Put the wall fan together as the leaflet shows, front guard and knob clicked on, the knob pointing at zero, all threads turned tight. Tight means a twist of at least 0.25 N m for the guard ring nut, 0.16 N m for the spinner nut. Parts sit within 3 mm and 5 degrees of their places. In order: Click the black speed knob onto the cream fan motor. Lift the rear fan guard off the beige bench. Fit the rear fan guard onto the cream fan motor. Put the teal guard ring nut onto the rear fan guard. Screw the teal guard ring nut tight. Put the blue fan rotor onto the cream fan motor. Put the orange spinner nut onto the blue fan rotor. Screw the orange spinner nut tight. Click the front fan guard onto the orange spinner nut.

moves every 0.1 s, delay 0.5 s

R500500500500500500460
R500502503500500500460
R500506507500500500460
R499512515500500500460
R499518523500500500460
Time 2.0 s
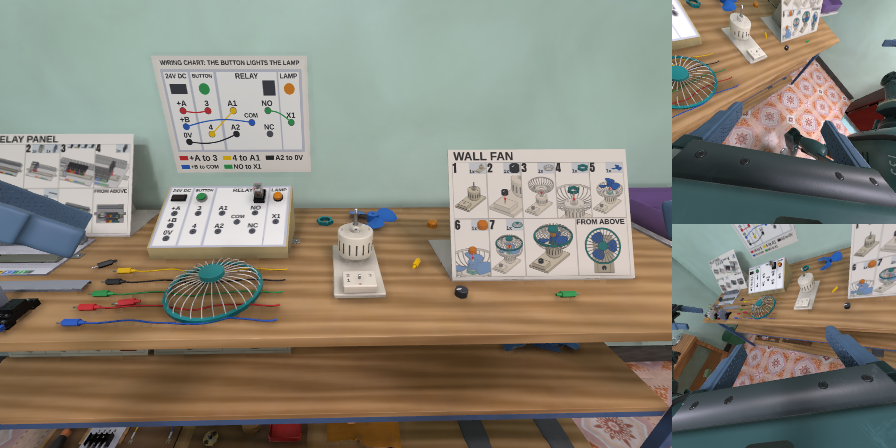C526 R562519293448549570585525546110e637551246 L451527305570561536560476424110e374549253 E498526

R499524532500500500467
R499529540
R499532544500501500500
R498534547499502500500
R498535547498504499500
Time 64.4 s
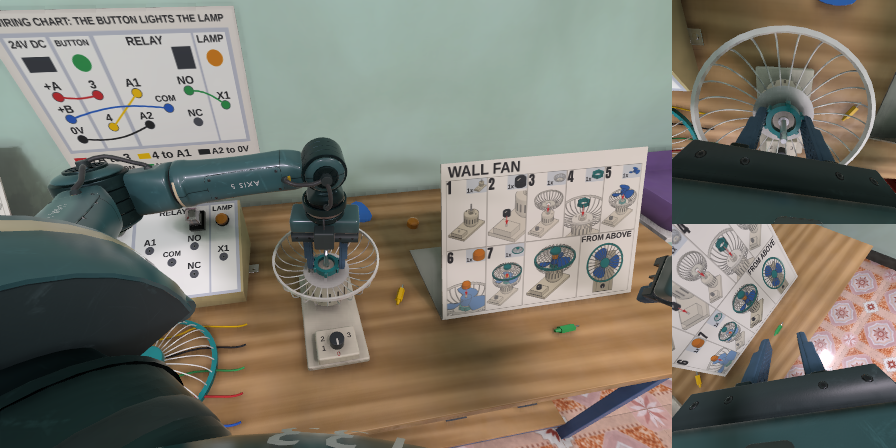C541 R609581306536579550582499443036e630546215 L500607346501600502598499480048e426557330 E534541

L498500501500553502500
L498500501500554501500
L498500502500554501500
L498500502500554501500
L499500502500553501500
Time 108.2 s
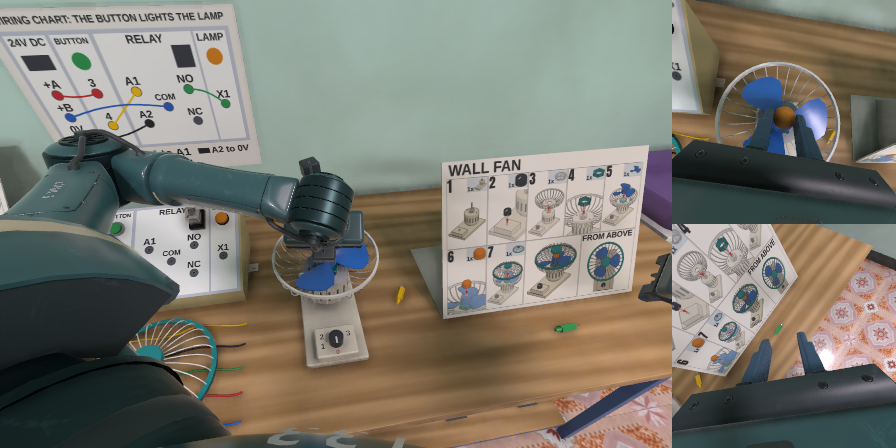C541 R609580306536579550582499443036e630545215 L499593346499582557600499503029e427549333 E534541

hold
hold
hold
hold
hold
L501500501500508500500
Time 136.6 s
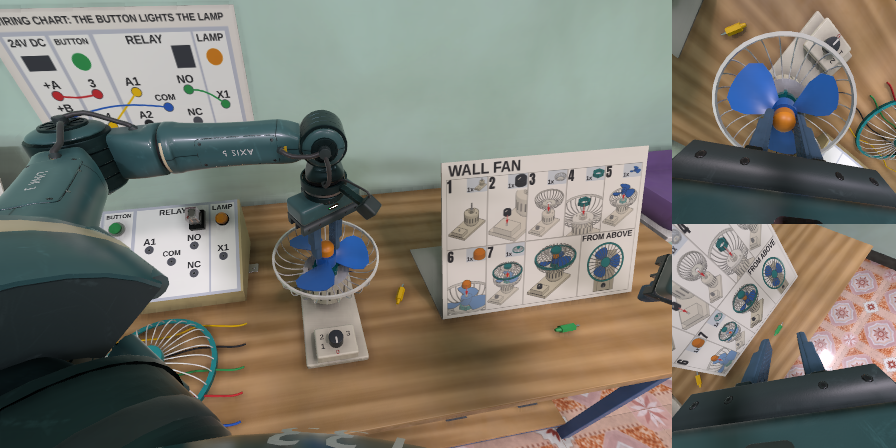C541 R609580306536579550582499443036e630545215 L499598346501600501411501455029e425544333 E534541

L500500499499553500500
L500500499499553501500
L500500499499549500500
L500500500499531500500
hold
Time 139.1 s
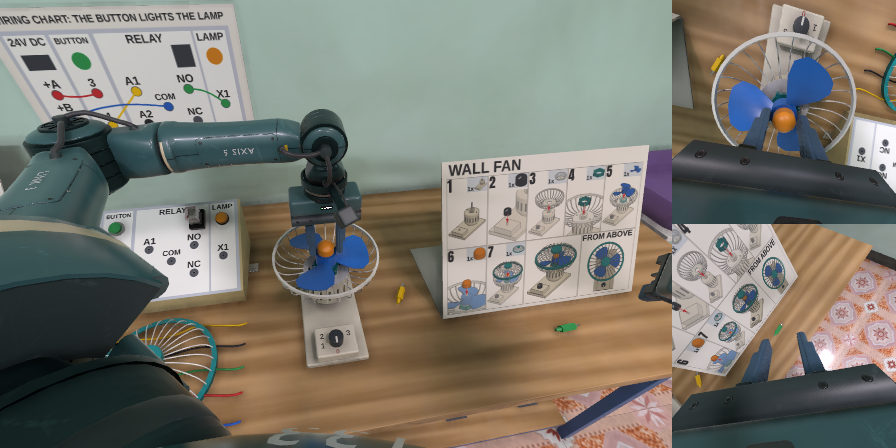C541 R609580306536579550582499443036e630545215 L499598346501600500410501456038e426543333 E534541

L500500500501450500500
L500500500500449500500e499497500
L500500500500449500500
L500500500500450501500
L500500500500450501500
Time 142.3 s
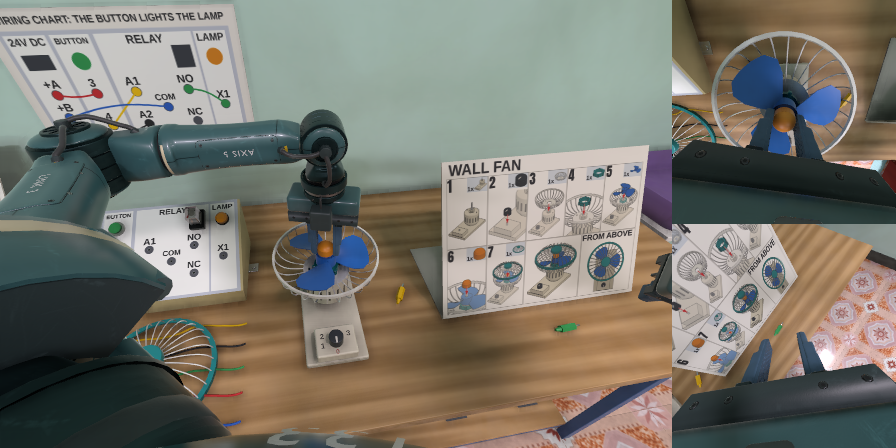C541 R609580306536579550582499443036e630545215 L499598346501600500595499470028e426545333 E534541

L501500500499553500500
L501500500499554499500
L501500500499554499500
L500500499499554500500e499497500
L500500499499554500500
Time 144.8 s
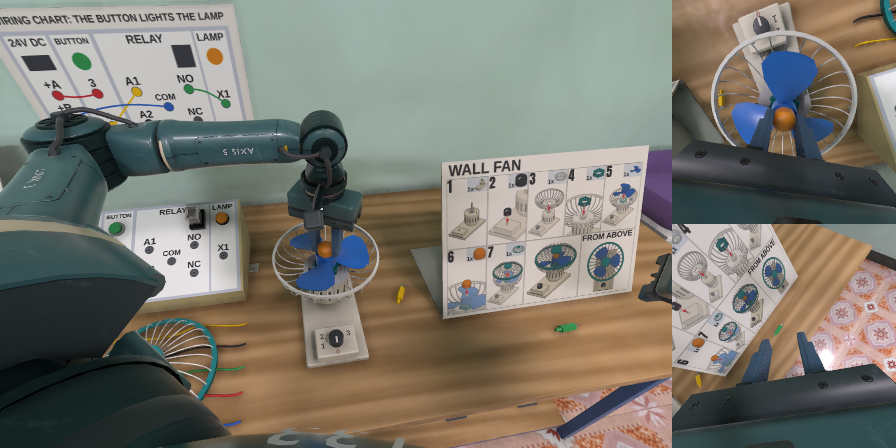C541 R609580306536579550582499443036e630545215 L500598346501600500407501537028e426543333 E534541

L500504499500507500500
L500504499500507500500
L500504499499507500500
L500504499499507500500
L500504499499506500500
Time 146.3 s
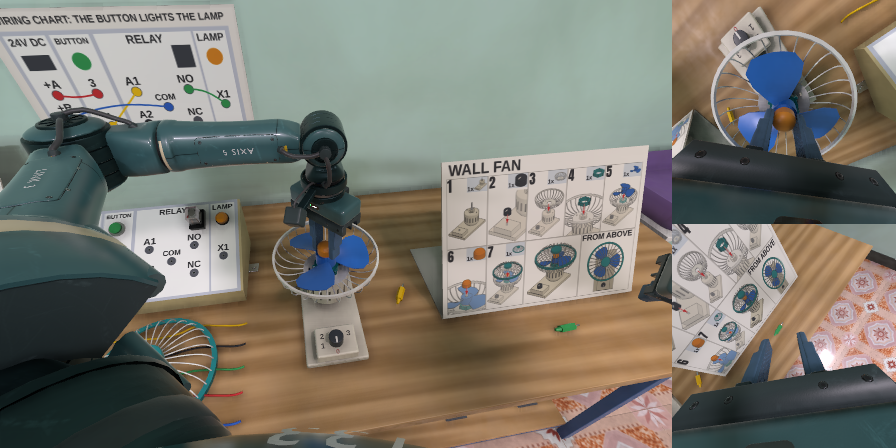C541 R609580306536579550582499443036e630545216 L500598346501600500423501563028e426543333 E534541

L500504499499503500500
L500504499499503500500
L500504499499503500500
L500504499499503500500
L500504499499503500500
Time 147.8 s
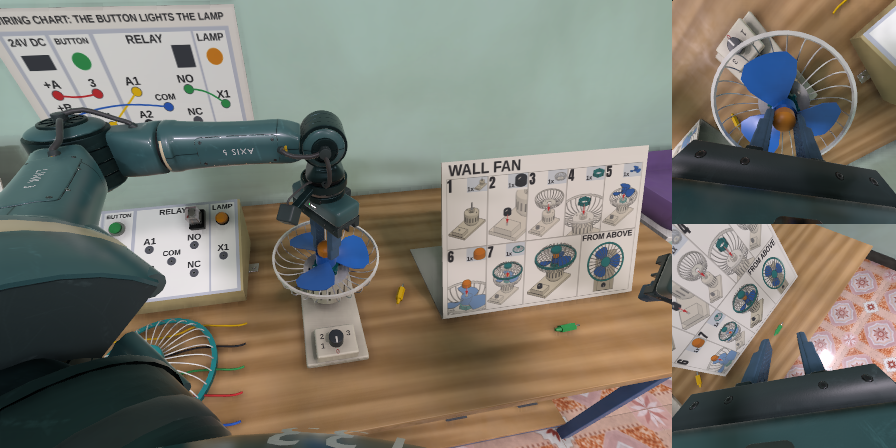C541 R609580306536579550582499443036e630545215 L500598346501600500430501572028e426543333 E534541

hold
hold
hold
hold
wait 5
L500495500
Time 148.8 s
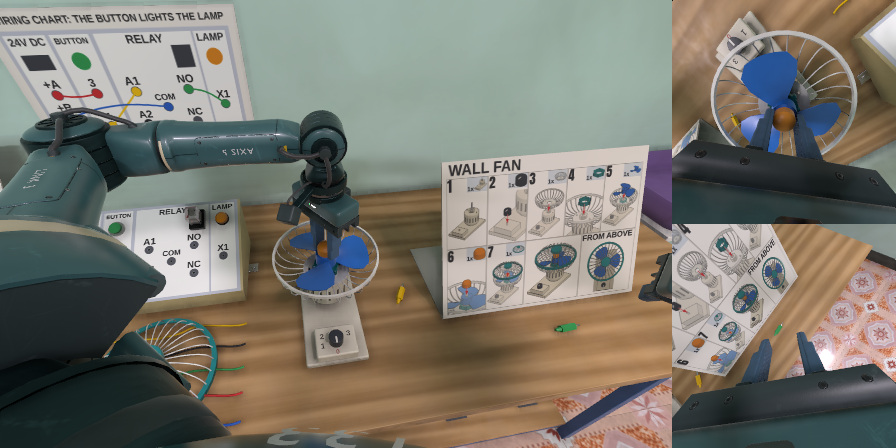C541 R609580306536579550582499443036e630545215 L500598346501600500430501571037e425543333 E534541

L500487500
L500475500
L500465500
L500457501
L500456500
L500465500
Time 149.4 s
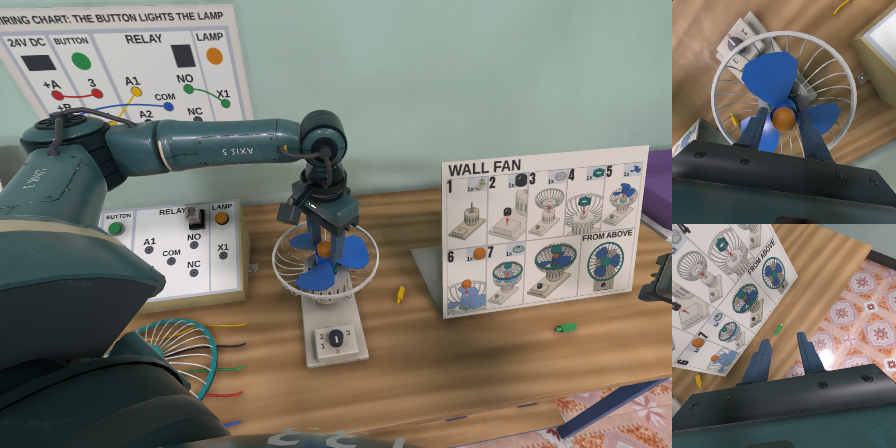C541 R609580306536579550582499443036e630545215 L500595346501600501429500571046e425542333 E534541

L501476500
L501489500
L500497500
hold
hold
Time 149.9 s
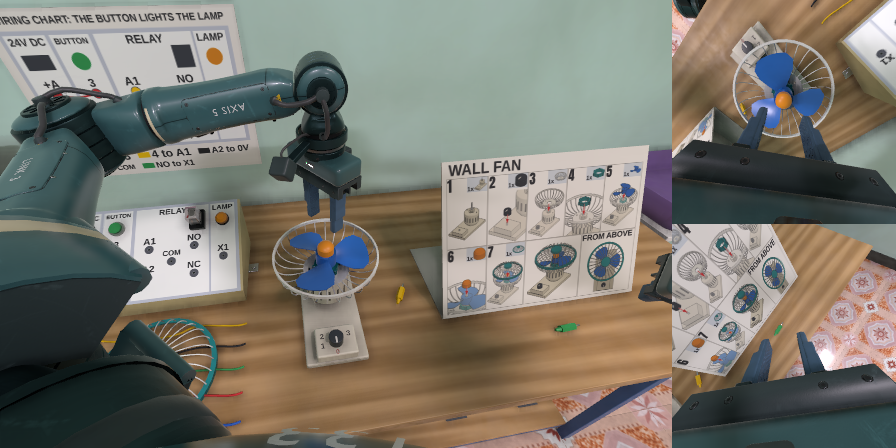C541 R609580306536579550582499443036e630545215 L499576346501600501429500571046e427536334 E534541

B499500501
B493497508
B481492522
B468485538
B457480550
B451477558
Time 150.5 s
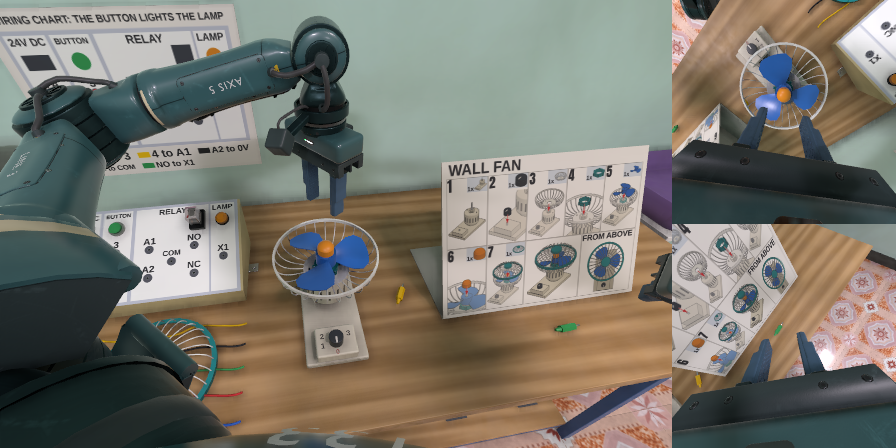C541 R609580306536579550582499443036e630545215 L499571346501600501429500571046e428535334 E534541

B448475563
B448474564
B451476559
B458481549
B469486537
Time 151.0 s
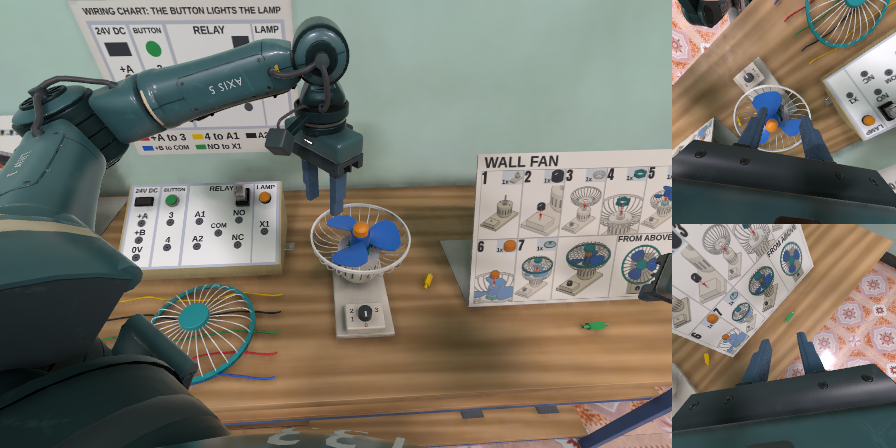C541 R609580306536579550582499443036e631545215 L499572346501600501429500571046e431535339 E534541

B482492523
hold
hold
hold
hold
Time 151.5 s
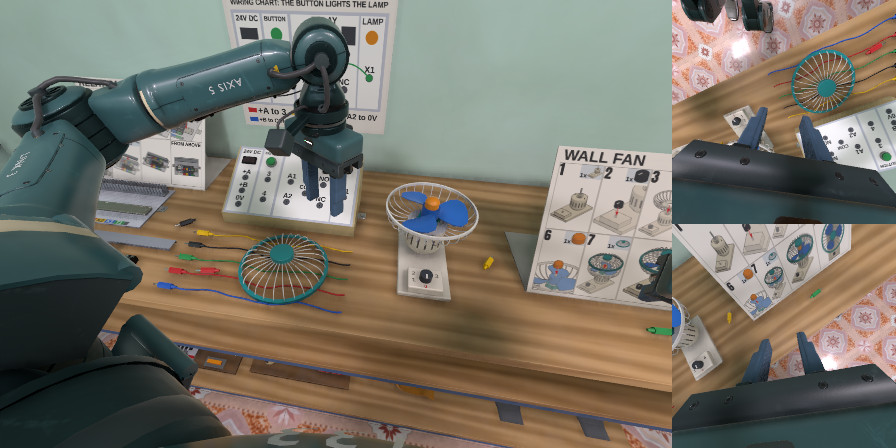C541 R610579306536579550582499443036e631545216 L500571346501600501429500571046e428535335 E534541

hold
hold
hold
L499501501500497500520
L498503502501492499500
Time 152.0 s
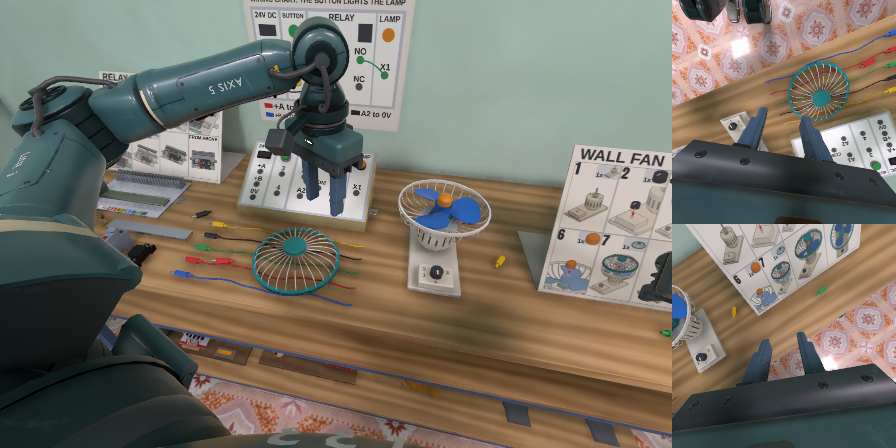C541 R609580306536579550582499443036e630545215 L499572346501600501429500571046e428535334 E534541

L497505503501486499500
L496506504502481498500
L494508505502475497500
L492510506502471497500
L492510506503469497500
L492510506503468496500
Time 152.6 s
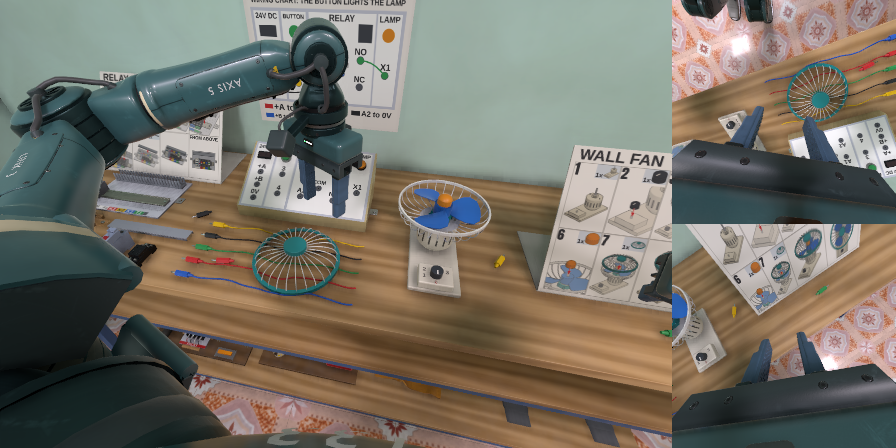C541 R609580306536579550582499443036e630545215 L499573347502600502422500562066e426536334 E534541

L492510507502468495500
L492511507502468495500
L492510506501468495500
L491510506501468494500
L491510507501469493500
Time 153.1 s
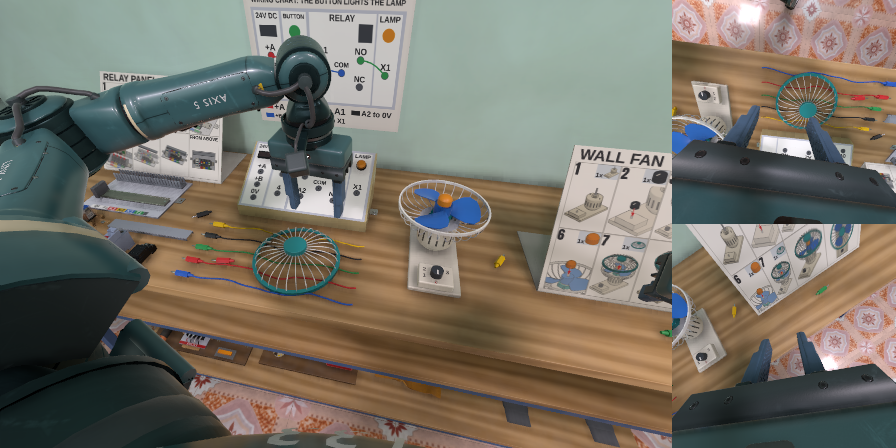C541 R609580306536579550582499443036e630545215 L495578350506600508401505512066e420537330 E534541

L491510507501469493500
L492510506501468493500
L492510506500468493500
L492510507500469492500
L492511507500469491500
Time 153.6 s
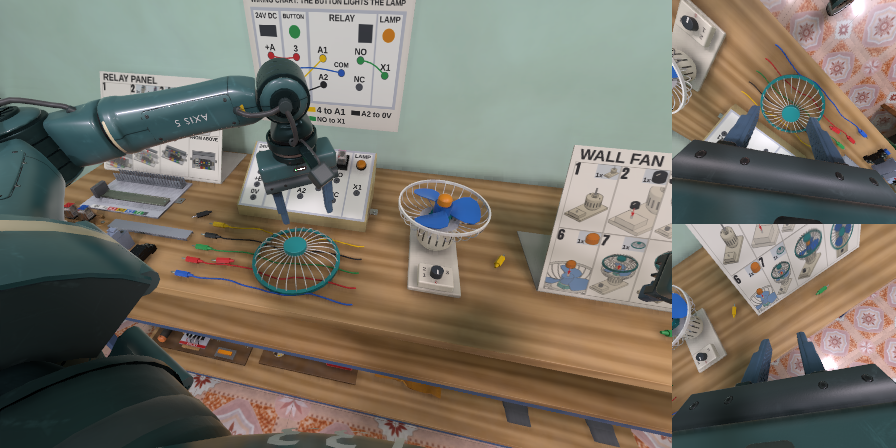C541 R609580306536579550582499443036e630545215 L491583353509599514410514460066e413539326 E534541

L492511506499469491500
L493510506499469491500
L493511507499469490500
L493511507499469490500
L493511506498469490500
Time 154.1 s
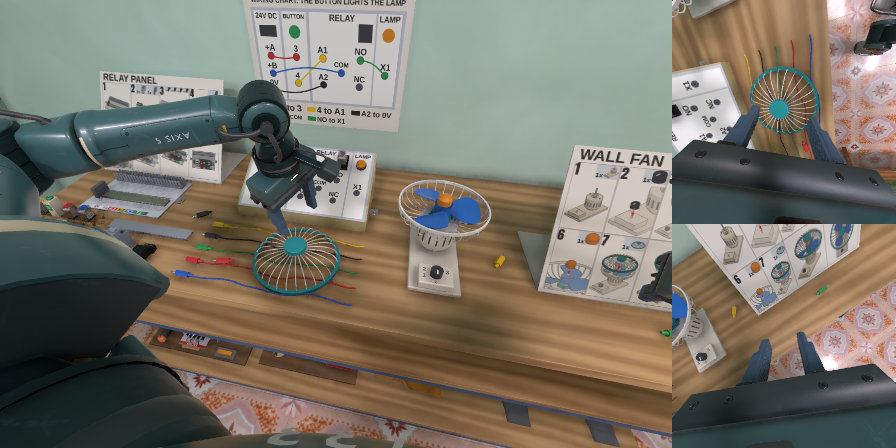C541 R609580306536579550582499443036e630545215 L486588357513597521451525416066e408539321 E534541

L494511506498470489500
L494512507498470488500
L494512507498470488500
L495512507498470488500
L495511507498471488500
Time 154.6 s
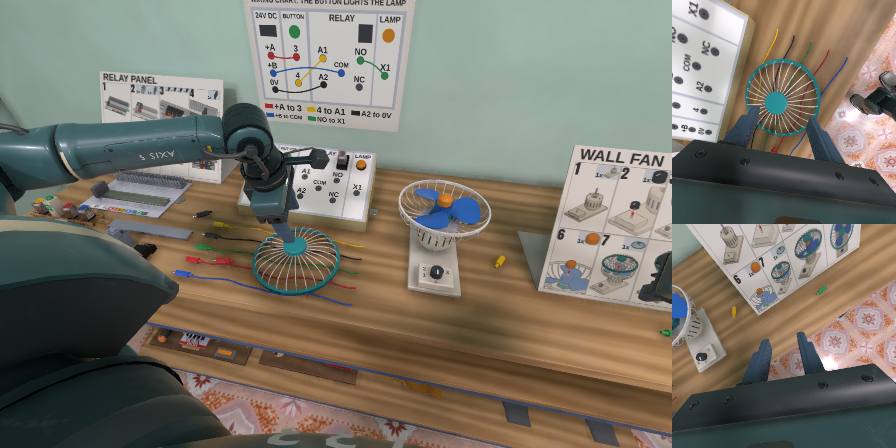C541 R609580306536579550582499443036e630545215 L482595360518595527517525404066e404539317 E534541

L496510506498475490500
L497508505498480491500
L498506503498486493500
L498504502499491496500
hold
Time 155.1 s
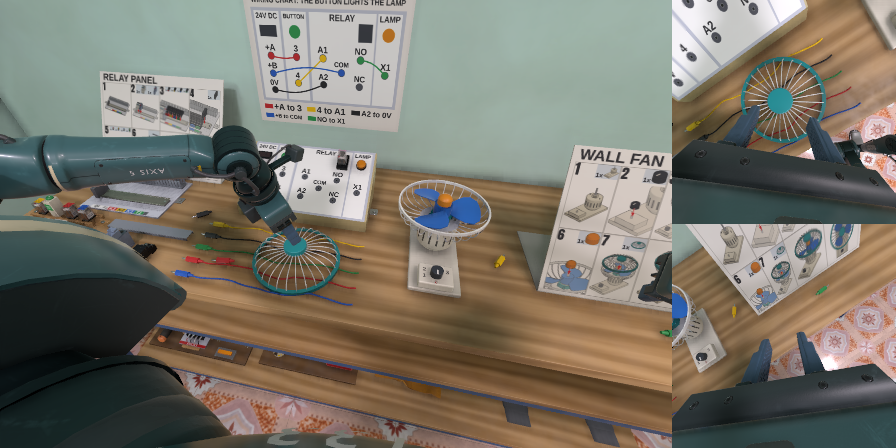C541 R609580306536579550582499443036e630545215 L480601364521592533565512425066e401539314 E534541

L500500500500499500500
hold
hold
hold
hold
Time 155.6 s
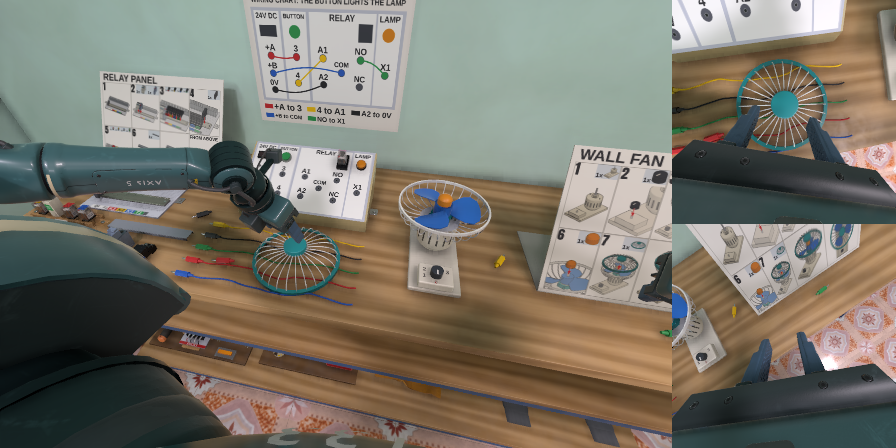C541 R609580306536579550582499443036e630545215 L478604366523590537585500447066e400539313 E534541

L501500500
L501500501
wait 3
L501505501
L503512502
L505519505
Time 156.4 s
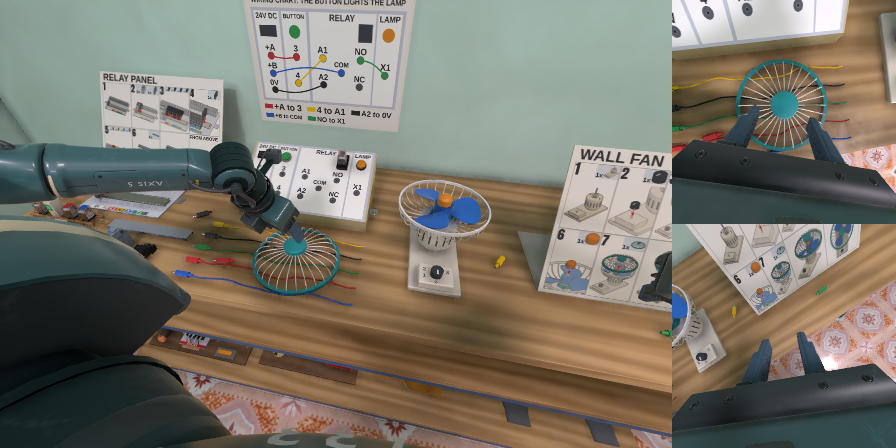C541 R609580306536579550582499443036e630545215 L478604366523590537585500447066e401539313 E534541

L507524507
L506524508
L505520507
L504513505
L502508503
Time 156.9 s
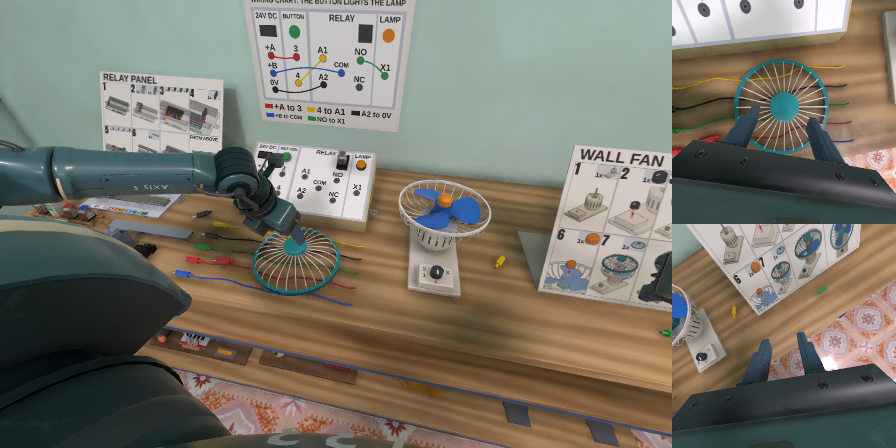C541 R609580306536579550582499443036e630545215 L480609367523590537585500447066e402541315 E534541

hold
hold
hold
L500500500500500499460
L500500500500500499460
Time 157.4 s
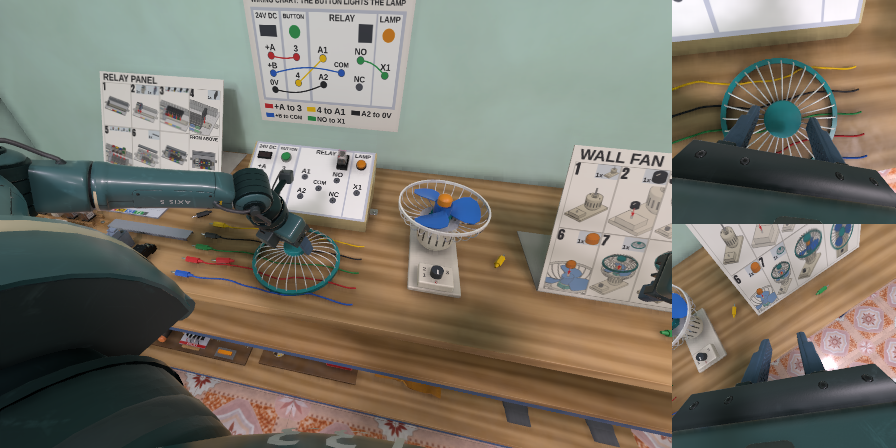C541 R609580306536579550582499443036e630545215 L482618371523590537585500447066e406545319 E534541

L499500500500500500460
L500500500500500501460
L500500500500500500490
L500500500500500500490
L500500500500500500490
L500500500
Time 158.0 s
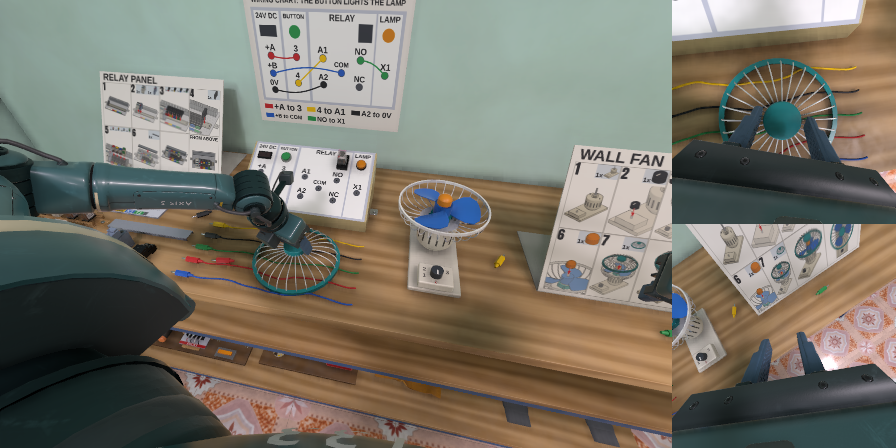C541 R609580306536579550582499443036e630545215 L482618371524590537585500447051e406545319 E534541

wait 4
L500493500
L501484501
L504471501
L507460501500501500500
L511454502500502500500
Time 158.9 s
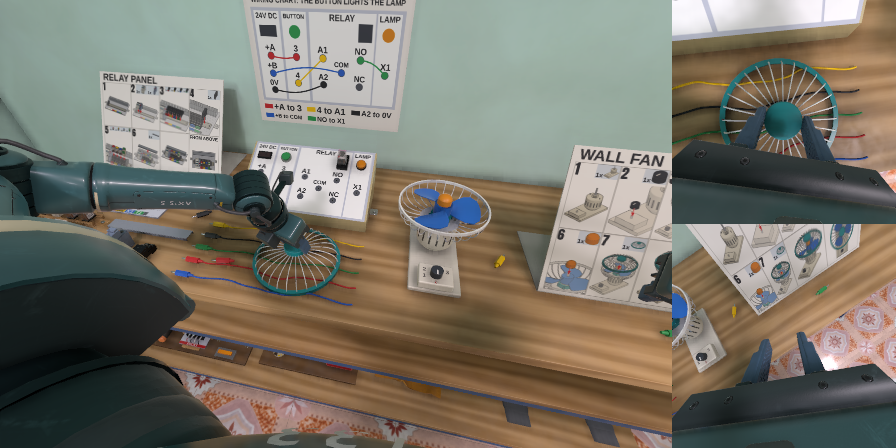C541 R609580306536579550582499443036e630545215 L482618371523590537585500447050e406545319 E534541

L515453502499502500500
L520454503499502500500
L525456504500503500500
L531459505500503500500
L536463505500503500500e531499523
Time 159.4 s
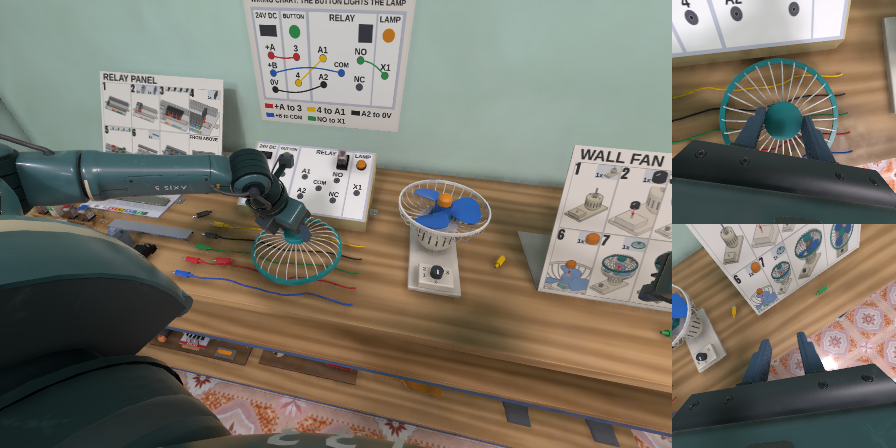C541 R609580306536579550582499443036e630545215 L485601371524590537584500446050e405542318 E534541

L540469506500503500500e537497524
L542474506e541498523
L545480506500502500500e544499521
L548485507501503500500e545496518
L550490508501503500500
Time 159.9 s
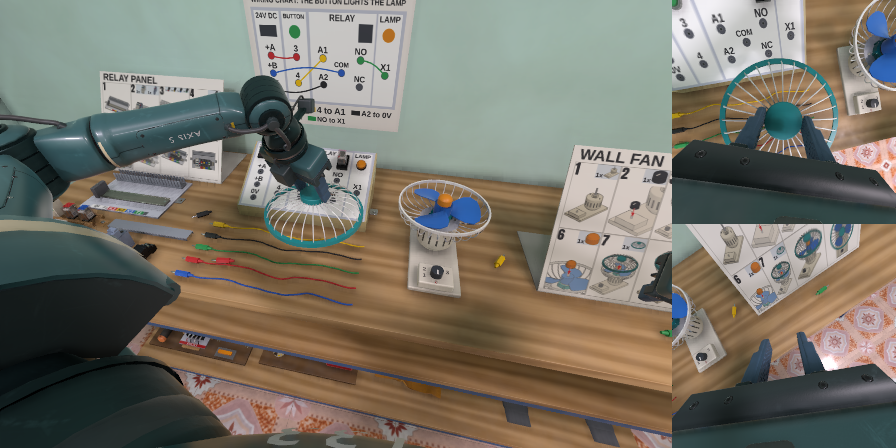C541 R609580306536579550582499443036e630545215 L497580373525590535581499442050e417542328 E534541

L550494508501503499500
L550500507500503499500
L550505507500503500500
L549511507501503500500
L547516507501503499500
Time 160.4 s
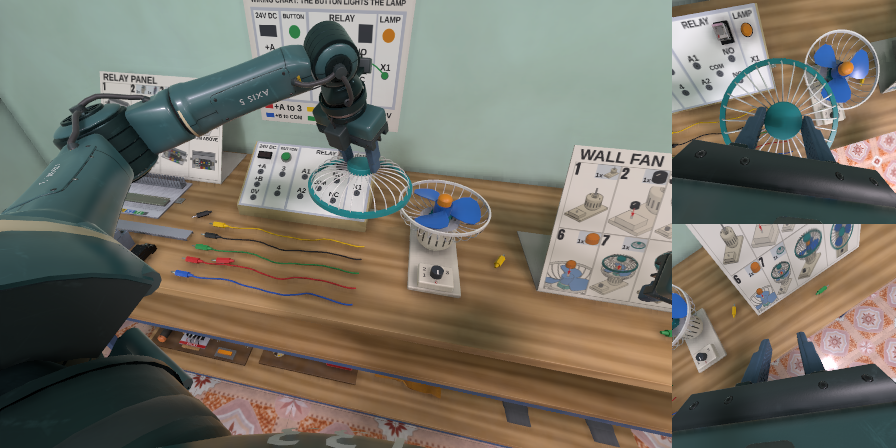C541 R609580306536579550582499443036e630545215 L524568377527590533578500438050e441540339 E534541

L542520507
L537521506500502499500
L527518504501502500500
L516513502
L507507502
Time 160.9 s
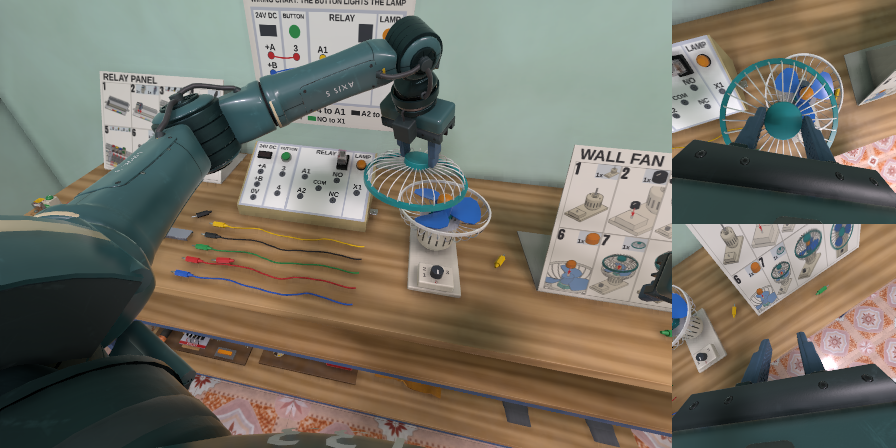C541 R609580306536579550582499443036e630545215 L549571381528590532575500434050e467540341 E534541

hold
hold
hold
hold
L499502500
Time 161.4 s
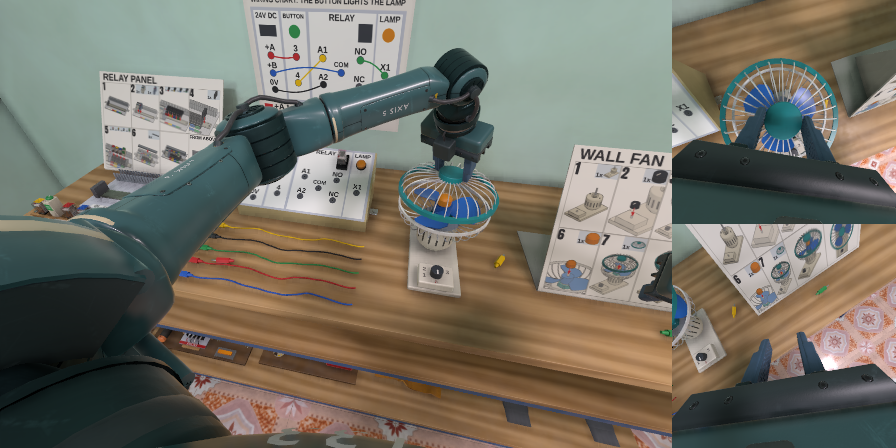C541 R609580306536579550582499443036e630545215 L564579383529590532573500432050e480542338 E534541

L499504500
L499505500500501501500
L500505500
L500506500
L500506500
L500505500
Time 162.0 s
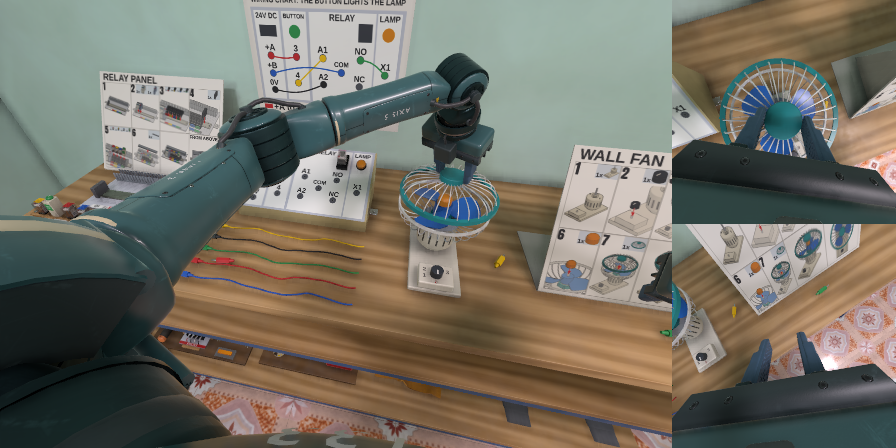C541 R609580306536579550582499443036e630545215 L564580384530590532573500432050e480543338 E534541

L500504500
L500505500
L500505500
L500505500
L500505500
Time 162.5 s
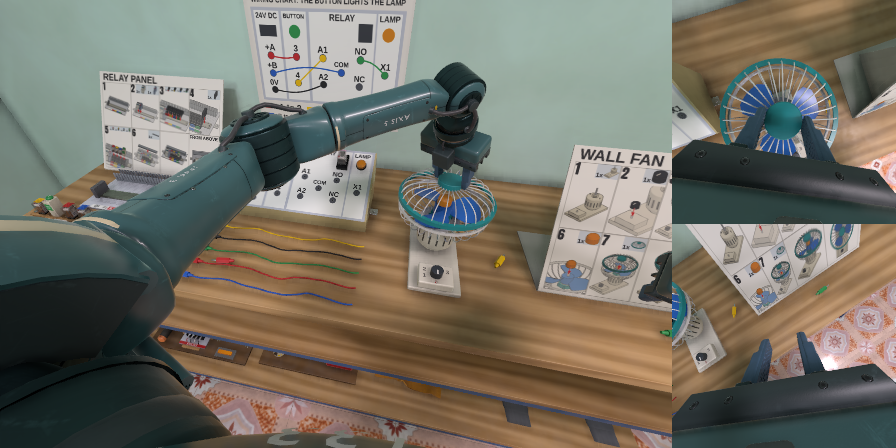C541 R609580306536579550582499443036e630545215 L564583384529590531572501431050e480544338 E534541

L500505499
L500505499
L500505500
L500506500
L501507500
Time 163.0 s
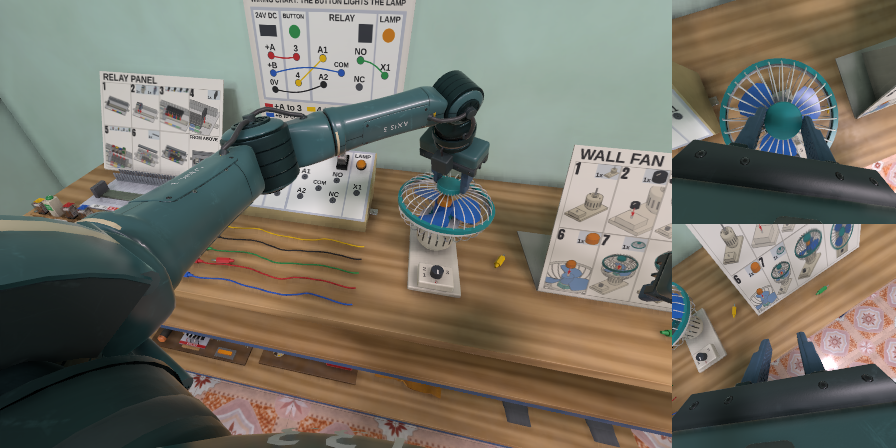C541 R609580306536579550582499443036e630545215 L564586384529590531572501431050e480546338 E534541

L501509500
L501510500
L500512500
L500513500
L500515500
L501517500
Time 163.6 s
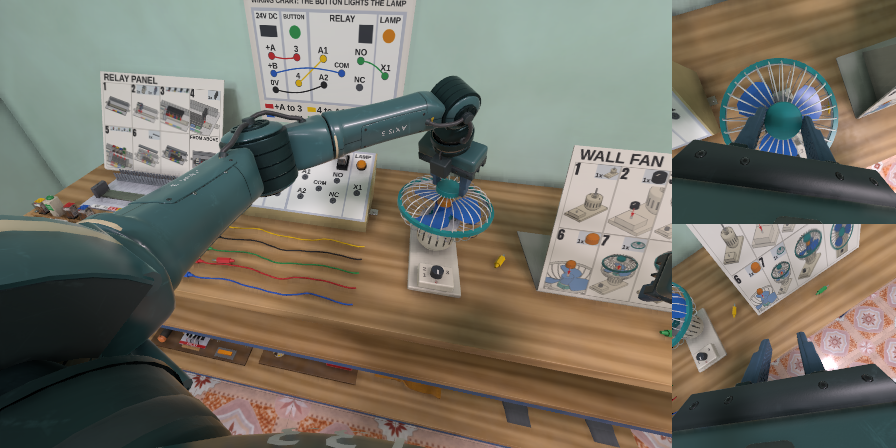C541 R609579306536579550582499443036e630545216 L564587384530590532572500431050e480546338 E534541

L500518500
L501501501499500500500
L501501501499500501500
hold
hold
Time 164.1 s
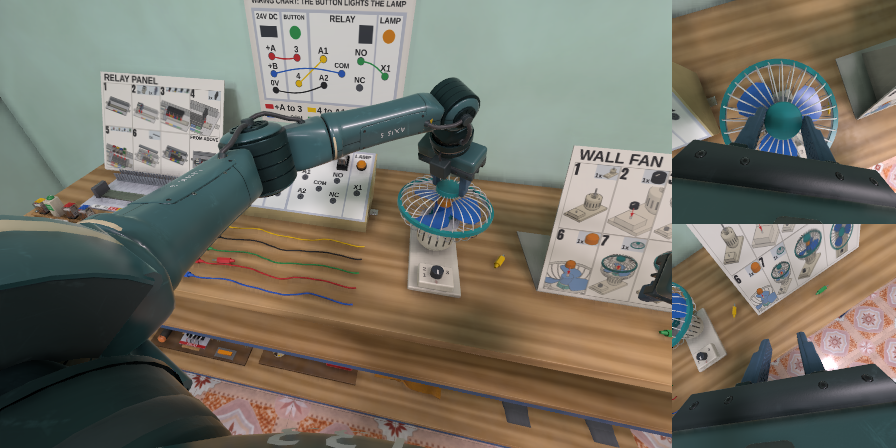C541 R610579306536579550582499443036e631545216 L564588384530590533572501431050e479547339 E534541

hold
hold
L501499500499500501500
L502498500
L502497500
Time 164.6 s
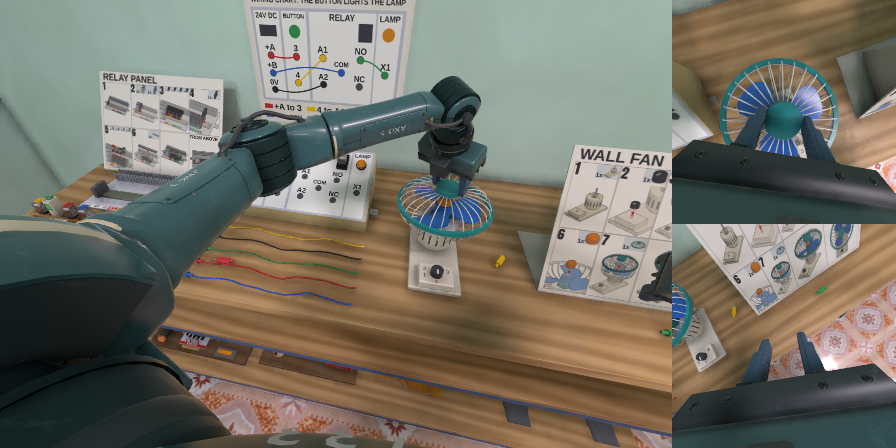C541 R609579306536579550582499443036e630545215 L564587384530590532572500431050e479546338 E534541

hold
hold
L500500500500500500500
hold
hold
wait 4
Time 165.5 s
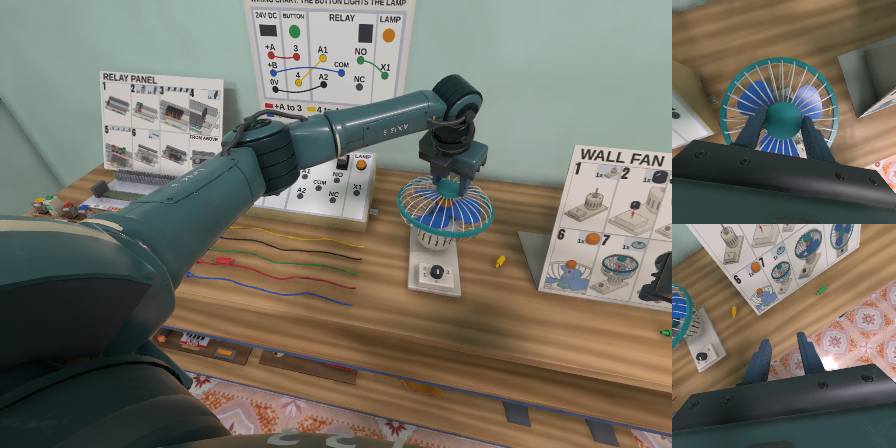C541 R609580306536579550582499443036e630545215 L564587384529591531572500431050e480546338 E534541

hold
L500500500500500500516
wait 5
L499495499
L498489497501500499500
L492482494
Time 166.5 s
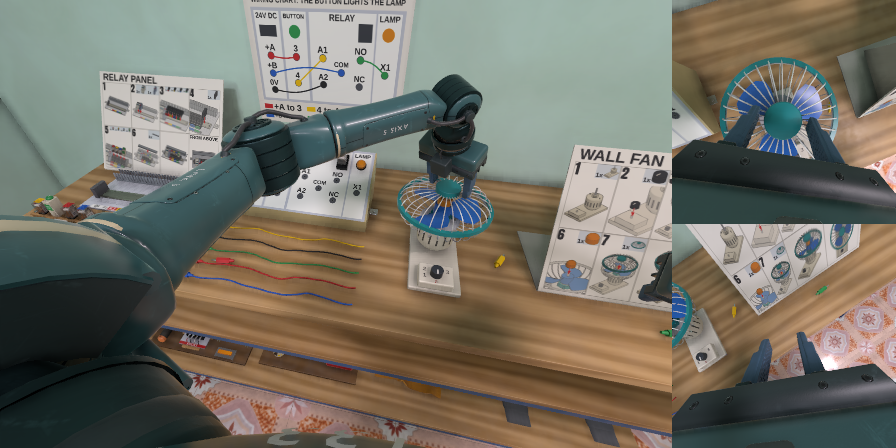C541 R609580306536579550582499443036e630545215 L564587384529591531572500431066e480546338 E534541

L485478490
L477476486
L470477483
L463480482
L460485481
L462489482
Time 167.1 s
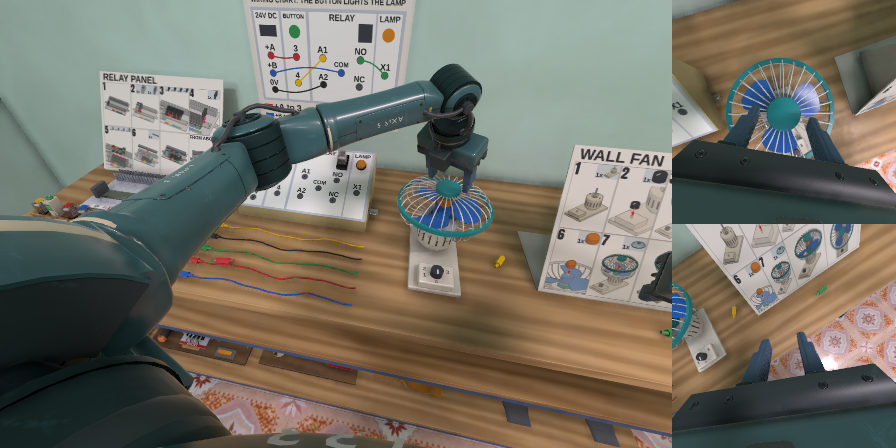C541 R609580306536579550582499443036e630545215 L560580381529590531572501431066e475544339 E534541

L465491484
L473494488
L483496492
L492499496
hold
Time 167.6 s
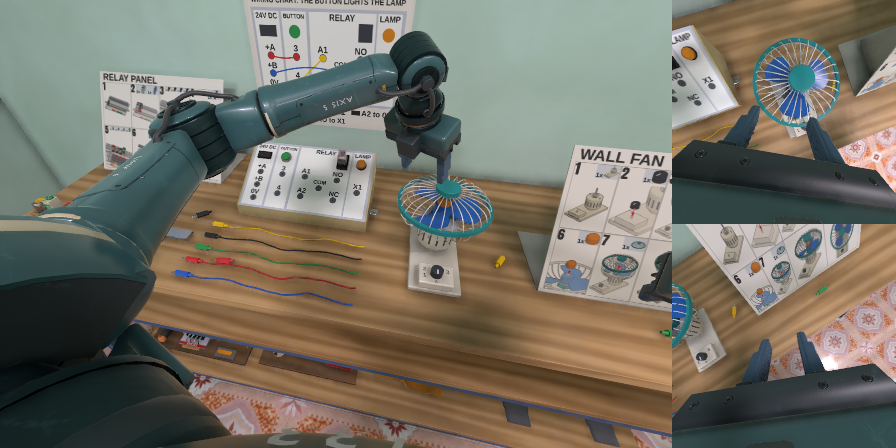C541 R609580306536579550582499443036e630545215 L541571371530590532572501431066e454541341 E534541

hold
hold
hold
hold
hold
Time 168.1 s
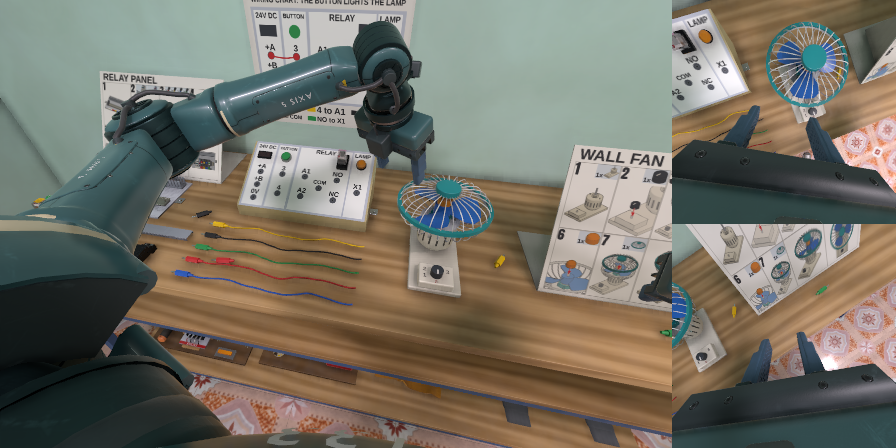C541 R609580306536579550582499443036e630545215 L533569367529590531572501431066e446541340 E534541

hold
hold
hold
hold
hold
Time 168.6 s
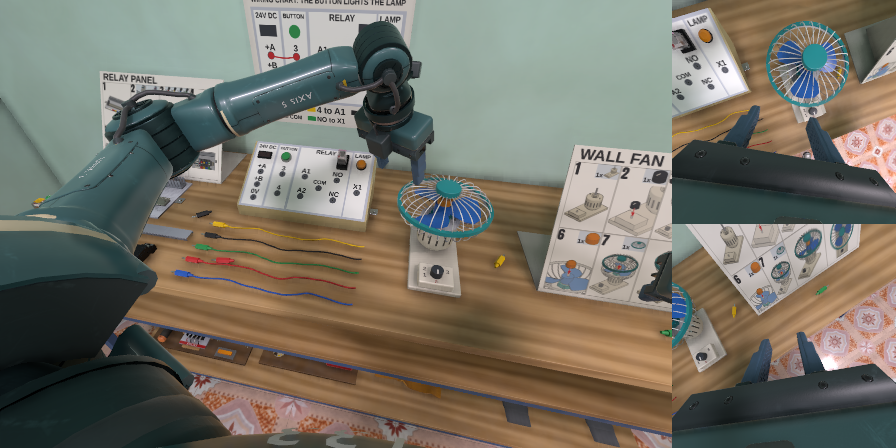C541 R609580306536579550582499443036e630545215 L533569367529590531572501431066e446541340 E534541

hold
hold
hold
hold
hold
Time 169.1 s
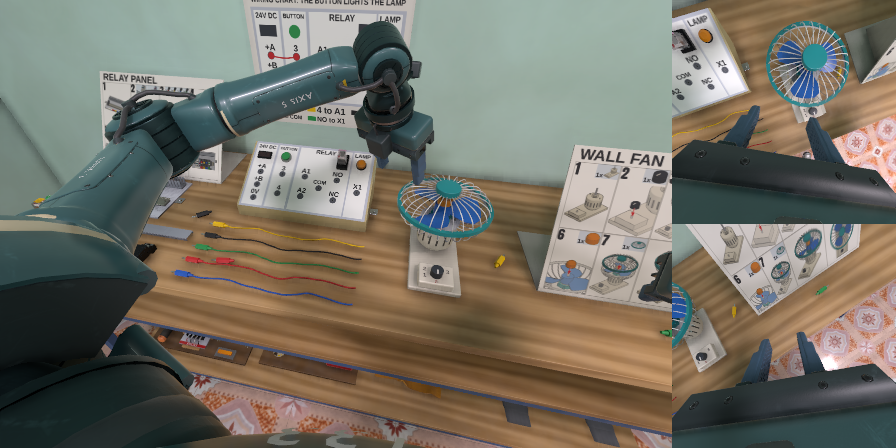C541 R609580306536579550582499443036e630545215 L533569367529590531572501431066e446541340 E534541

done
